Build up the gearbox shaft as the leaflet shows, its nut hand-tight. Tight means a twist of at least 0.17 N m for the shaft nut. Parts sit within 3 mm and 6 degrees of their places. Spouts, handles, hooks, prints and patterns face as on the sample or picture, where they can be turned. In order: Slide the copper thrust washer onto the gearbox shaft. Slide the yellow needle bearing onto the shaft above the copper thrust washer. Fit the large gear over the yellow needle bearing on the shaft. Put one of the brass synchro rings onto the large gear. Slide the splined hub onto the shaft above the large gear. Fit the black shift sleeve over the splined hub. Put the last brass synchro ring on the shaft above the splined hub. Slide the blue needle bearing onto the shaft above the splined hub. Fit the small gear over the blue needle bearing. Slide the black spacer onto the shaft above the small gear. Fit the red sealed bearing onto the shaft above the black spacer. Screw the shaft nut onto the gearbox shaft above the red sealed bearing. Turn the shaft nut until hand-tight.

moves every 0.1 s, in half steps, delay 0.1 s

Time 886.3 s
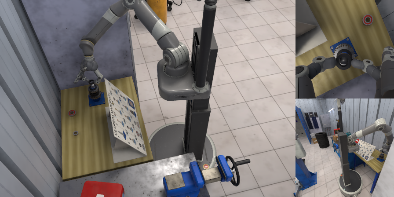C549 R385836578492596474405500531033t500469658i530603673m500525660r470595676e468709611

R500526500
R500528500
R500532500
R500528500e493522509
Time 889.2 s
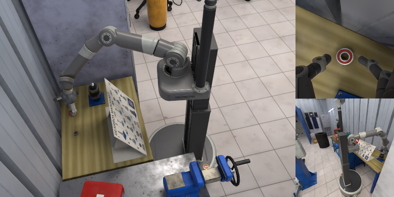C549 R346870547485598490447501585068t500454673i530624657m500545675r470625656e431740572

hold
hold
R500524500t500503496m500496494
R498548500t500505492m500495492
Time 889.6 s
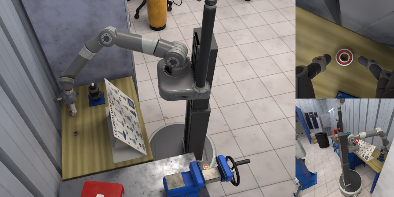C549 R345871547484598490446500584066t500454672i530625657m500544674r470625657e431741572

R500546500m500495492
R500528500t500504493m500496493
R500518502t500503496m500496493
R500516502t500503497m500496494
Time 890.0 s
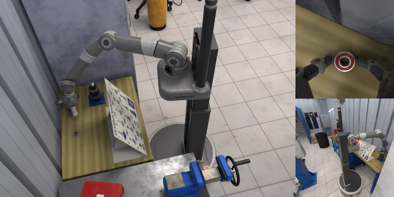C549 R345877546484598489446501584055t500459663i530625657m500537664r470625657e430746571

Rt500503497m500495496
Rt500503497m500495498
Rt500504497
Rt500501503m500498499
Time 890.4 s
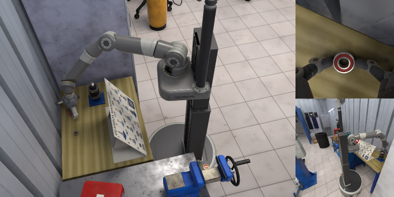C549 R345878547484598489446501584049t500461659i530625657m500533660r470625657e430747571

R500502502t500504504i500494505m500494498r500496503
Rt500508503i500493506m500488496r500492507
Rt500509501i500493506m500487495
Rt500510498i500492506m500485494r500492506
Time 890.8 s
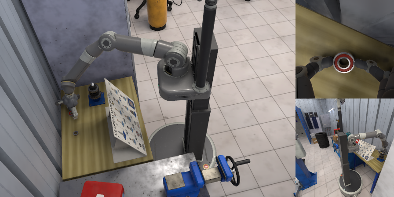C549 R345878547484598489446500584047t500462662i530619662m500532660r470621660e430746571

R498504502t500513493i500492506m500482493r500492507
R500492502t500520489i500492506m500474487r500491507
R502474502t500522488i500492505m500470485r500492506
R509444509i500492505r500492506
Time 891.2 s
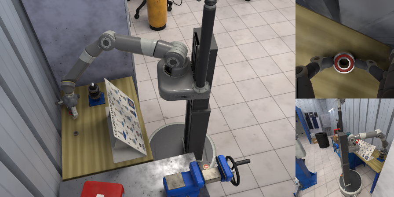C549 R346876547484598490446500584045t500464659i530610669m500532660r470614666e430744571

R519424521t500519491i500492505r500492505
R534418536i500492505m500469485r500492505
R547422546e537420545
R552424549500498498500i500497502r500494504e545422548
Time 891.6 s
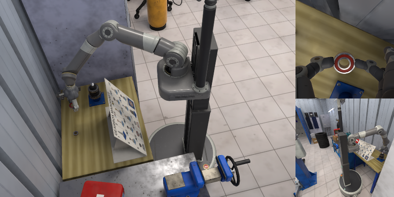C549 R352859554483598490447499584044t500464659i530601674m500532660r470605671e436726578

R554424549e549424541
R555424546e552426537
R557424546i500501499r500500499
R562428548
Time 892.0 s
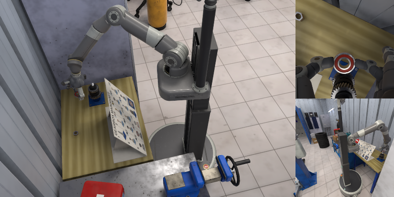C549 R364843564483598490446499584044t500464659i530600675m500532660r470601674e448709586

R565434547500502498500
R570444548i500498500r500496502
R571458546i500497501r500493503
R558486536
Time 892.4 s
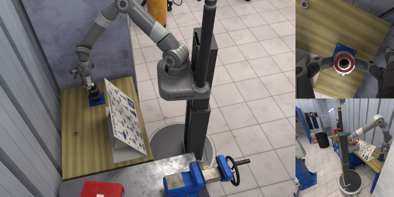C549 R379831575483598490447499585044t500464659i530598675m500532660r470599674e462696591

R538510525i500496502
R518514510
R505504503
hold
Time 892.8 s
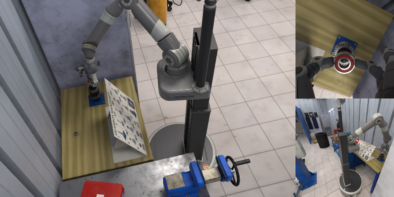C549 R384833578484598490447500585044t500464659i530595676m500532660r470595676e465695593

hold
R500512500
R500524498
R500526498e489518510
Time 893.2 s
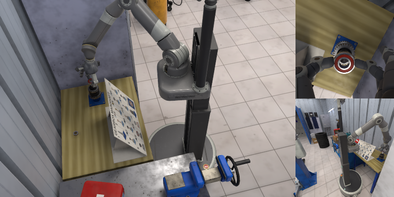C549 R385836578484598490447500585044t500464659i530595676m500532660r470595676e463696593

R500520500e491516509
R502520500
R500520500
R502524500
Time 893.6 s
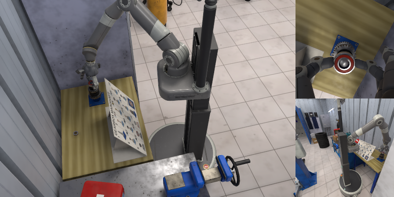C549 R384839578484598490447500585044t500464657i530595676m500532659r470595676e462699594

R502532500
R502538500
R504540501
R506532501
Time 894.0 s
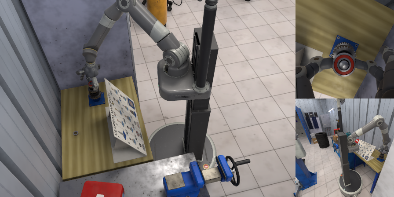C549 R384842577484598490446499584044t500464656i530595676m500531657r470595676e460700594

hold
hold
R504530501
R504538501
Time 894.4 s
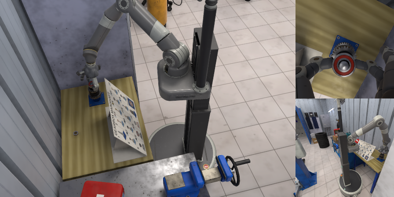C549 R384843577484598490447499585044t500464656i530595676m500531657r470595676e460701594

R504540501
R506538501
R506534501m500472489r500499500
hold
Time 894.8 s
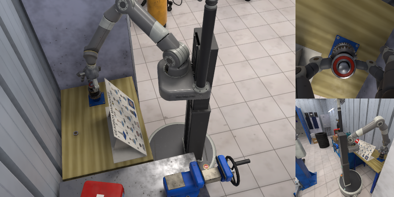C549 R384845578484598490447499585044t500463656i530595676m500531656r470595676e458703594

hold
hold
R504510501t500510498m500484496
R504500501t500499500m500498501
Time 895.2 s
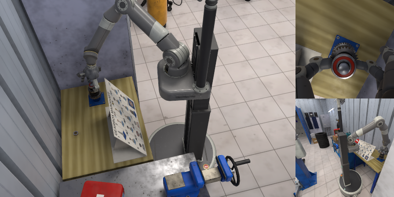C549 R384845578484598490447499585044t500463656i530595676m500531657r470594676e458702594

R504498501t500499502m500499500
R504494499t500499503m500501502
R504472499503500493500t500498506m500502504
R504452501508500487500t500497508i500509496m500505510r500509496
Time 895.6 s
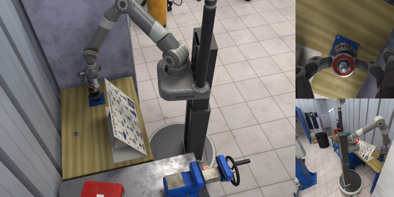C549 R385843578486599491447500585050t500460660i530595676m500533660r470594676e459701593

R502462500t500497507i500517491m500507510r500519490
Rt500500503i500521487m500505507
R500500502500500498500t500501501i500519487r500519488
Rt500501500r500513491
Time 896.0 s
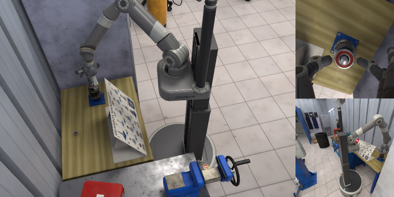C549 R385838578490599494447500585058t500458666i530615665m500540669r470613666e460698590

Rt500501499i500509492r500511492
Rm500501500r500506495
Rt500499500i500503497
Rt500505495m500492491r500502498
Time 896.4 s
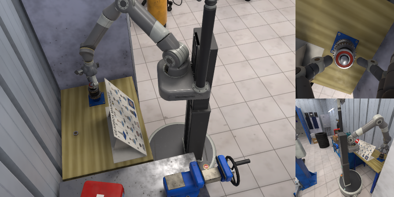C549 R385838578490599494447500585058t500459666i530619662m500540669r470623658e460698590

Rt500511492m500488491
R500498500
Rm500498497
R500498500t500504498m500497499
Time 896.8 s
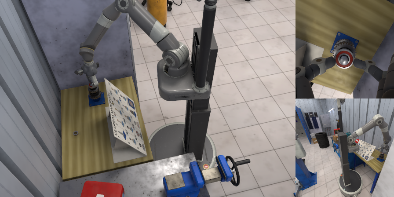C549 R385838578490599494447500585037t500469658i530621661m500529660r470622659e460698590

R500500500t500500501m500499500
R500502500t500495506i500502498m500491497r500501499
Rt500492504i500504496m500499500r500503497
R500502500t500503499r500503497
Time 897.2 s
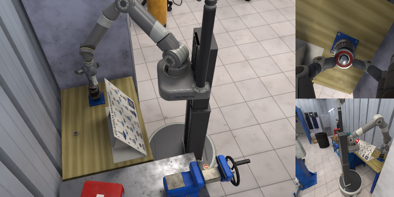C549 R385838578490599494447500585035t500466661i530620661m500524659r470621660e460698590

Rt500504497r500504496
Rt500506497r500504496
Rr500505496
Rt500501499
